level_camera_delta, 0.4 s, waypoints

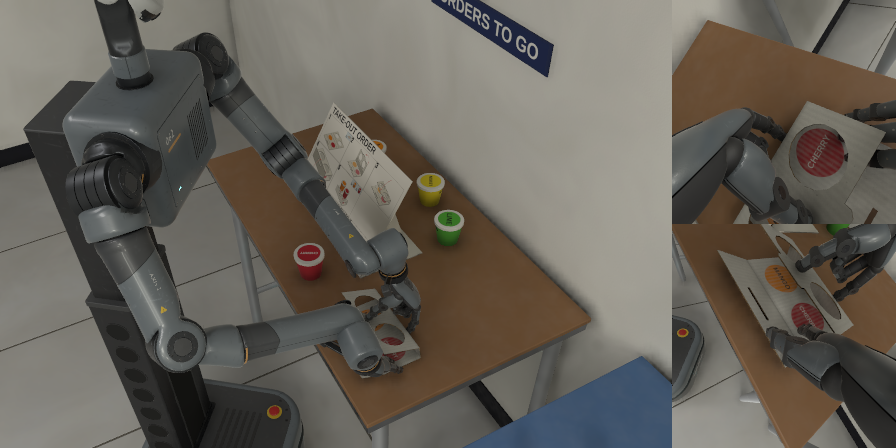R -3 1265 866, -25 94 -22, 55 32 77, 48, tips 71 87 86, 34 146 93, 6 157 96, -22 148 93. L 72 1229 1033, -46 89 -3, -88 -46 -6, 59, tips 17 4 124, 28 -98 125, 6 -44 75, -13 -40 67. Base. Camera 1287, -3 67 75, 100 4 0

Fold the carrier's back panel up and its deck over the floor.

R494511495494501507485t500500500i500500500m500482519r500499500 L501501498500500500498t500500500i500506501m500499499r500500500 B500500500
